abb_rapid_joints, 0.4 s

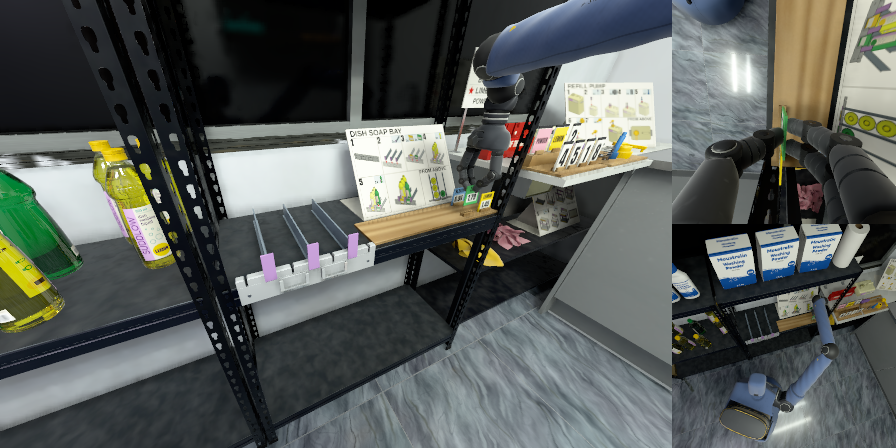R joints 136 16 -141 71 -74 51 94, 908 -236 112, 0 0 -100, 79 61 0, 0, tips 0 -10 176, 15 10 178, -15 10 178. Torso joints 264. Base. Head 14 29. Camera 143 19 347, 85 22 -48, 25 -97 0
MoveAbsJ [135.7,16.1,-140.7,70.9,-74.1,51.2,94.3], vmax, fine, tool0;
g_MoveTo 0.0;
Set_thumb [0.0,-9.8,176.2];
Set_index [15.2,10.2,177.7];
Set_middle [-15.2,10.4,177.6];
Set_torso [264.1];
Set_base [0.0,0.0,0.0];
Set_head [14.3,28.6];

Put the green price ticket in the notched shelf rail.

MoveAbsJ [136.2,15.2,-141.4,69.4,-75.2,52.7,92.7], vmax, fine, tool0;
Set_thumb [0.0,4.1,169.5];
Set_index [15.2,-0.7,173.0];
Set_middle [-15.2,-0.5,172.9];
Set_base [0.0,-0.2,0.0];
